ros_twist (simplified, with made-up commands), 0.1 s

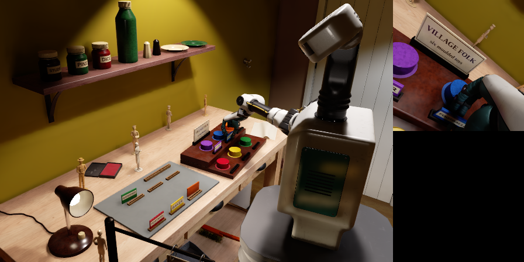R 440 -709 967, 4 -1 -100, 98 -19 5, 17, tips 15 31 124, 24 63 125, 7 62 125, -10 40 61, -22 40 56. Base. Camera -13 756 1684, 36 -83 -42, -91 -40 2

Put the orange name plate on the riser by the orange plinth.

twist: {linear: {x: -0.001, y: 0.005, z: 0.018}, angular: {x: 0.00, y: 0.00, z: 0.00}}
gripper: {position: 0.017}
thumb: {thumb_x: 0.000, thumb_y: 0.000, thumb_z: 0.000}
index: {index_x: 0.000, index_y: 0.000, index_z: 0.000}
middle: {middle_x: 0.000, middle_y: 0.000, middle_z: 0.000}
ring: {ring_x: 0.000, ring_y: -0.001, ring_z: 0.015}
little: {little_x: -0.001, little_y: -0.002, little_z: 0.010}
cmd_vel: {linear: {x: 0.000, y: 0.000}, angular: {z: 0.00}}
